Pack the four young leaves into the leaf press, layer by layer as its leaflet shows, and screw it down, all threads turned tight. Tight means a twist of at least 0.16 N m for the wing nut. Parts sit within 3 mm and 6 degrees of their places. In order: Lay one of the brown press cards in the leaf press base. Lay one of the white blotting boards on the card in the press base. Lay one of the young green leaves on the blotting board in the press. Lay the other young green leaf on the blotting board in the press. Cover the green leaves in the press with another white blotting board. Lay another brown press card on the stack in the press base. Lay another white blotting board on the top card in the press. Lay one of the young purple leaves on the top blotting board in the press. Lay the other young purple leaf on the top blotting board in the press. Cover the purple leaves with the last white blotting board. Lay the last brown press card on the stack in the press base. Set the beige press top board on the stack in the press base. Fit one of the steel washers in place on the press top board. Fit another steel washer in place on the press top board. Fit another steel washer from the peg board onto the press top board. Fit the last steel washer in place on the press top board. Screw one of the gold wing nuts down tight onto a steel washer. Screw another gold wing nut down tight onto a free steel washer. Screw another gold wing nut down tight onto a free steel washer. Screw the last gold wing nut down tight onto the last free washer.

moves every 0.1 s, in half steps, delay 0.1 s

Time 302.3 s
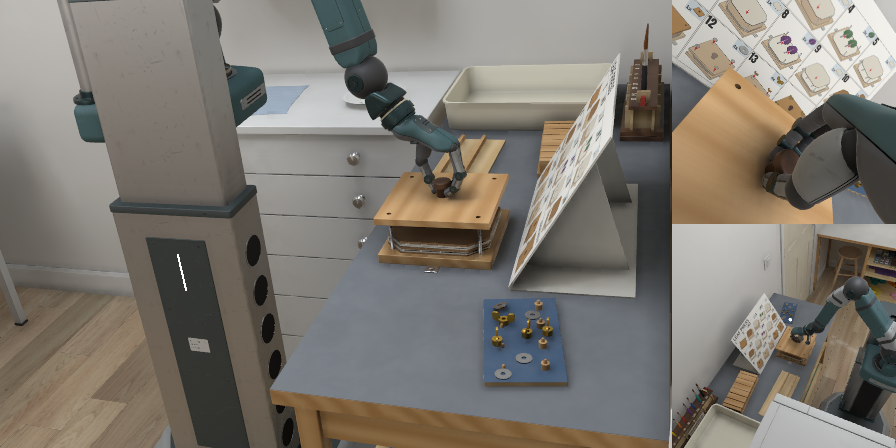C525 R529647588504600493586493449013t515533623i521560624m503562624e470517623

R500502500
R498506500
R498508500
R500510500
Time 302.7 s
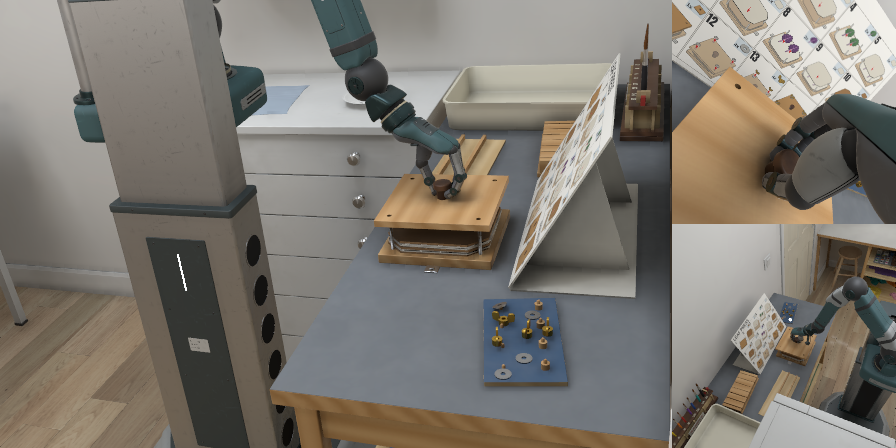C525 R529649588504600493586493449013t515533623i521560624m503562624e470517623

R500508500t500520492m502489495
R500510500
R498510500
R500510500t501522492i499485494
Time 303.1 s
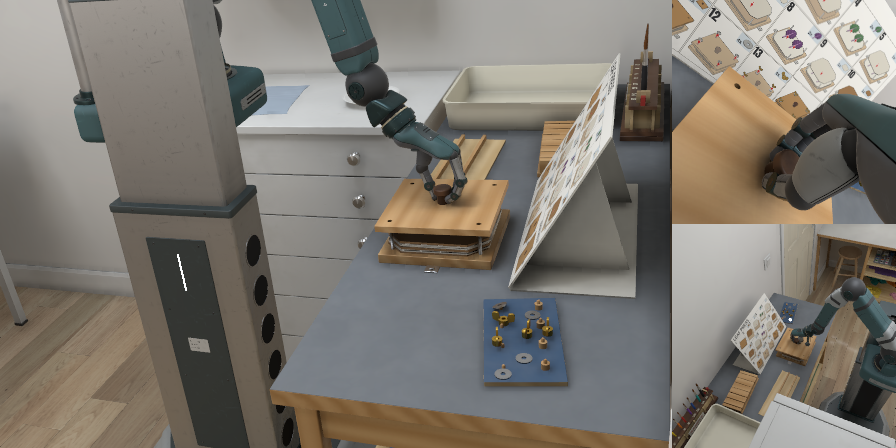C525 R529651588504600493586493449013t515533623i521560624m504562624e472519622

R500508500t501523491m500489495
R500508500
R500510500
R500510500
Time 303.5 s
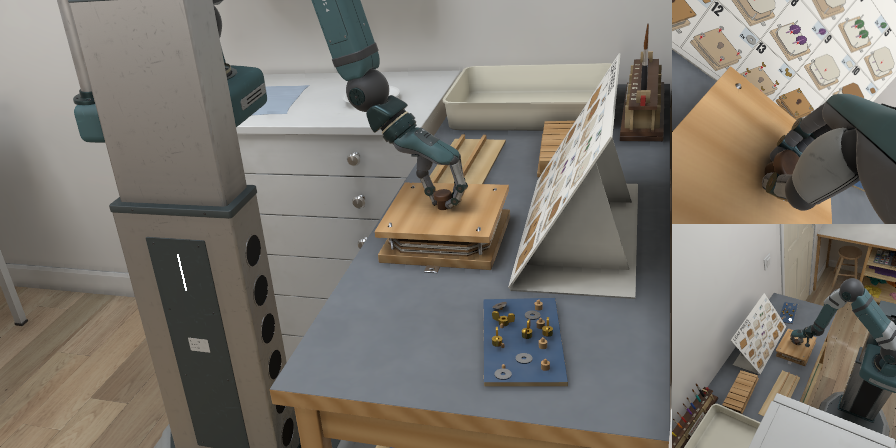C525 R529653588504600493586493449013t515532623i520560624m504562625e473521621

R500510500
R498508500
R498508500
hold
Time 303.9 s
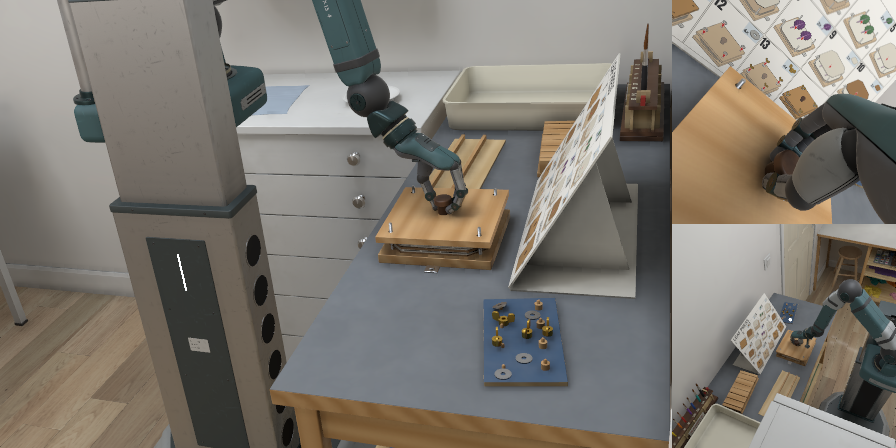C525 R529656588504600493586493449013t515532623i520560624m504562625e474523620

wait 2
R500500502t501518494i500488496m500491496
Rt500507498i500495498m500496498
Rt500499500i500501500m500501500
Rt500497500i499503500m501503500
Rt500495500i499505500m501505500
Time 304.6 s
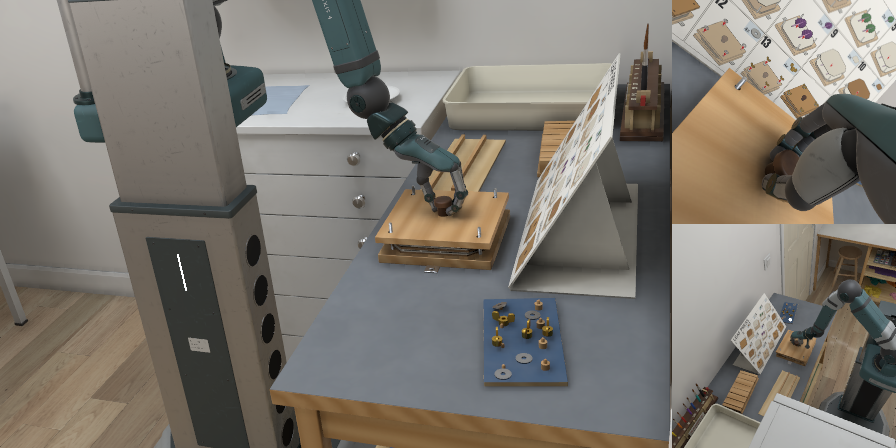C525 R529657588504600493586493449016t514531623i521561624m504563625e475523620

R500500500t500485501i500515501m500514500
Rt501483501i501515501
Rt501483501i501510501
Rt501487500m500502500
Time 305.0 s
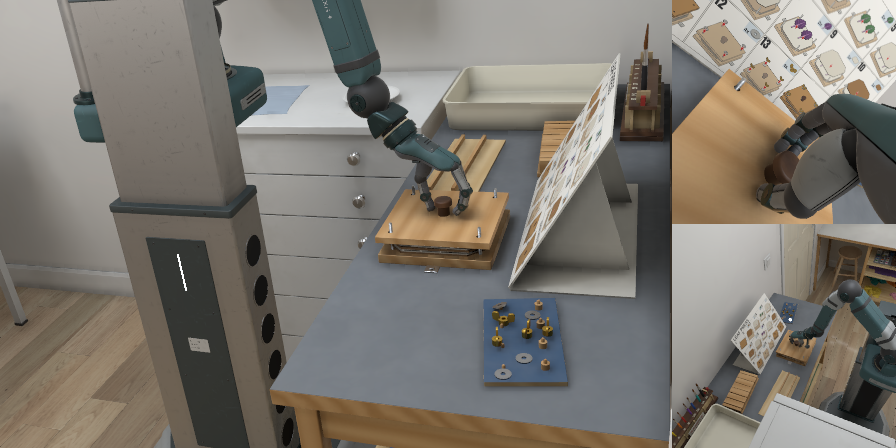C525 R529656588504600493586493449042t515519624i521576625m504576625e475523620

Rt501491500
R498500500
R498482500
R498462500t500499501
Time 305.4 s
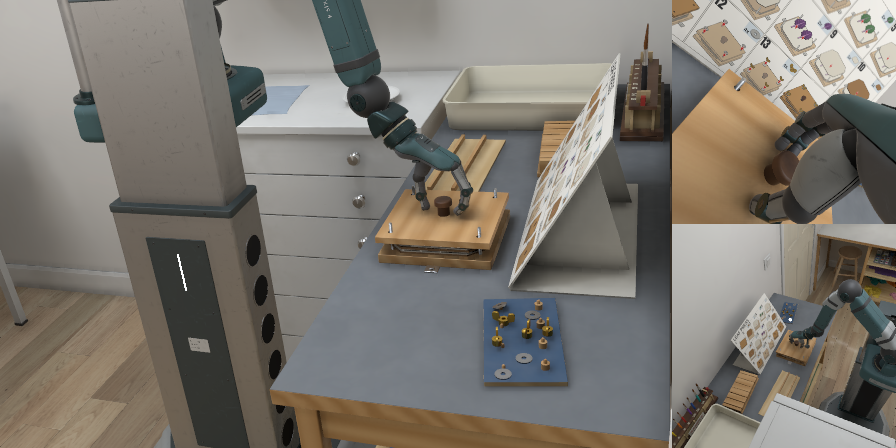C525 R529656588504600493586493449053t516509624i521577626m504577625e474523620

R500448500t500505501
R500448500t500507500
R500464500t499507500
hold
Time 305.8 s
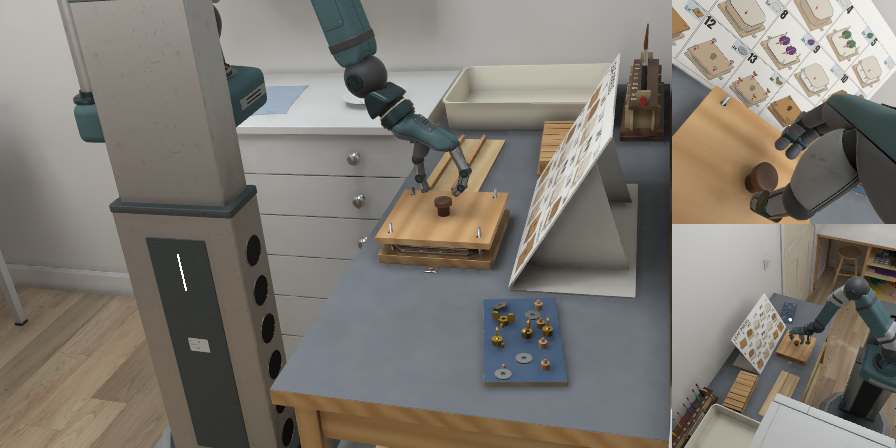C525 R529646588504600493586493449049t516513624i521577626m504577625e469516623

hold
hold
hold
hold
Rt500499500i500501500
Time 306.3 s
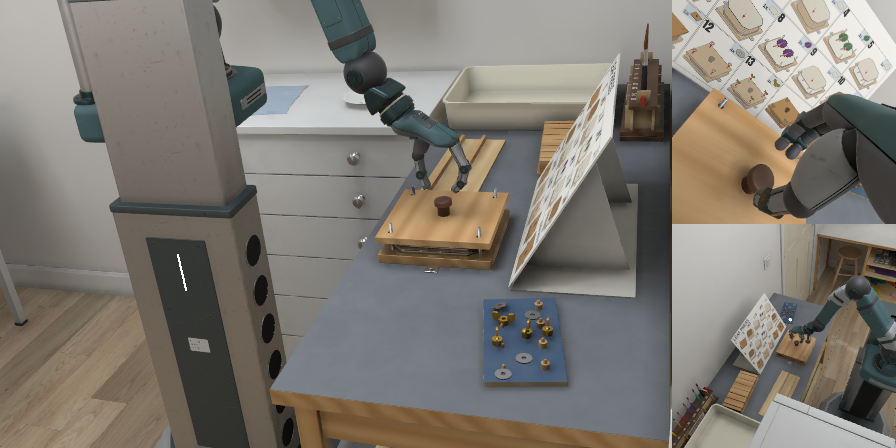C525 R529645588504600493586493449046t515516624i521577626m504577625e468515624

Rt500494501i499508501m500490496
Rt500484501i497518501m500478483
Rt500477499i495521499m501470464
Rt500478498i495520497m502477460
Rm502490469
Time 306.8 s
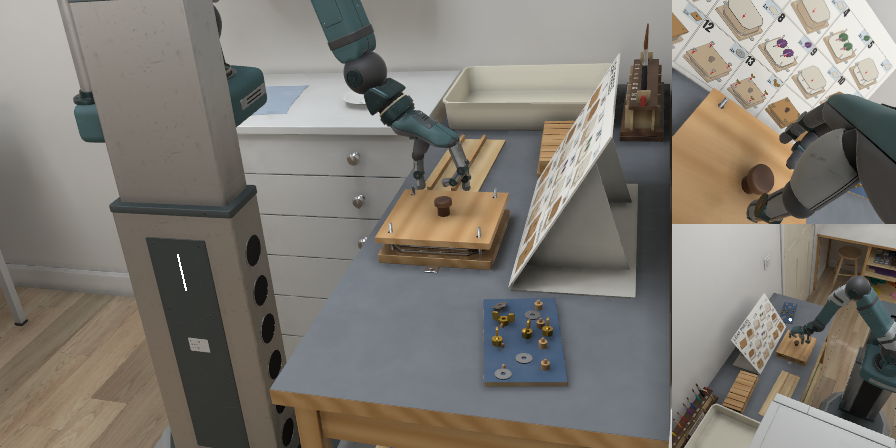C525 R529645588504600493586493449057t515502625i518594627m505554606e468515624

Rm501499486
Rm500500494
hold
hold
hold
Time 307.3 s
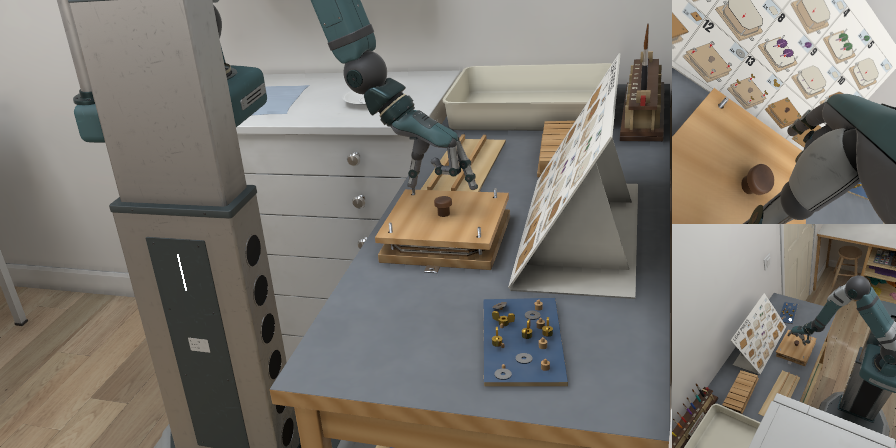C525 R529645588504600493586493449072t515488623i515606624m506544575e468515624

hold
R523504467502506502500t501515501i500484501
R546508434504510502500t501516500i500482498
R559510416506512504500t500514498i500485495
R557510418506510504500t500509492i501486483
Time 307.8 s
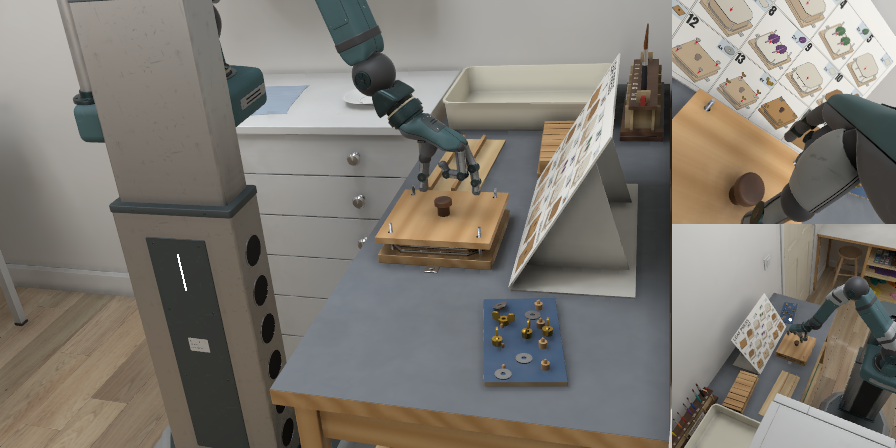C525 R533646581503600495584494446053t516500624i515591624m506544575e470518621

R548514430504508502500t500512485i501489486
R536518443502506500500t500510486i501490490
R521514467t501511490
R506506488500502500500t501506496i501495500
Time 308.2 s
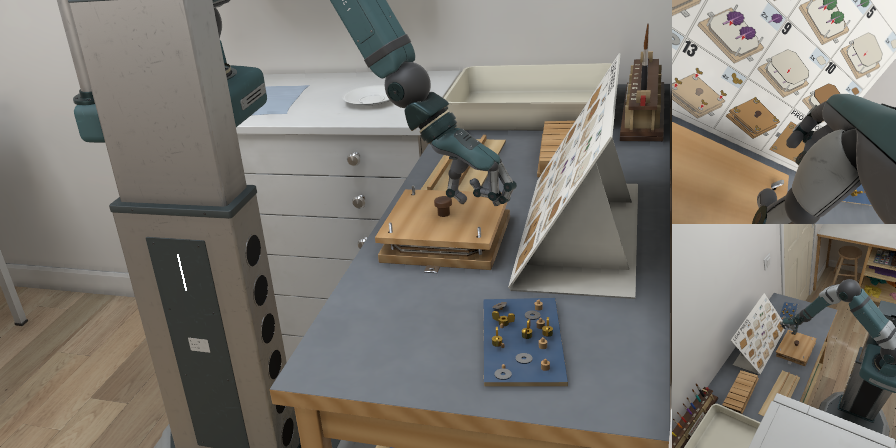C525 R543649567501600498581499441030t516515611i516576608m506544575e475527614

Rt500502498i500497500
Rt500501499i500498499m500500499
Rt500507498i501494497m500500497
Rt500501500i500498500m500500499
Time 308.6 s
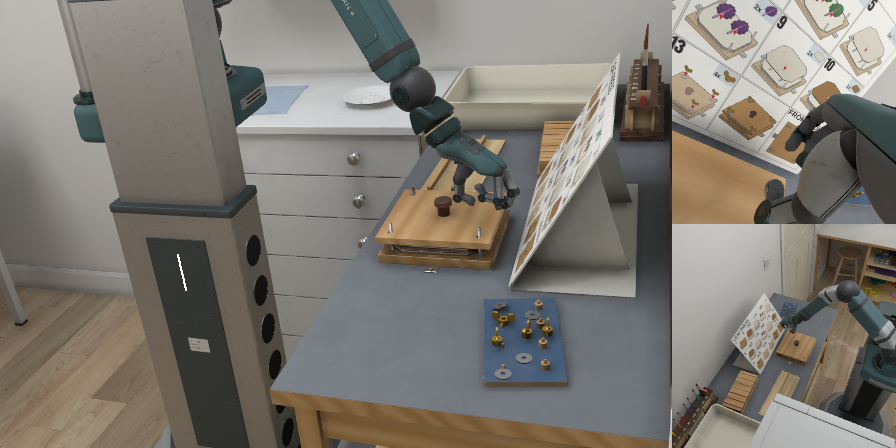C525 R544650565501600499580499440023t516520607i517571608m506544575e475529614

Rt501505499i501494499m500500499 B493500500
Rt500500501i499503502m500500502 B482500500
R500500496 B469500500
Ri499504501m500500501 B457500500
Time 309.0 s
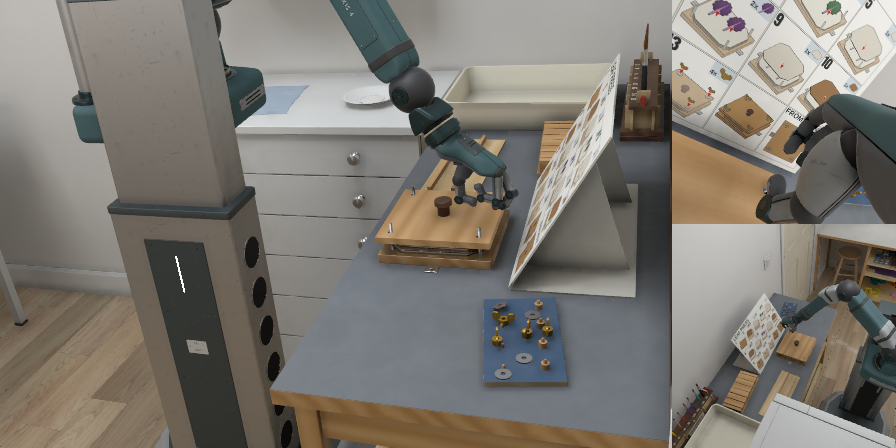C525 R543650563501600498580498440016t517525606i517567607m506544573e474529611

Rt500499500i500501500 B447500500
B439500500
B435500500
B432500500
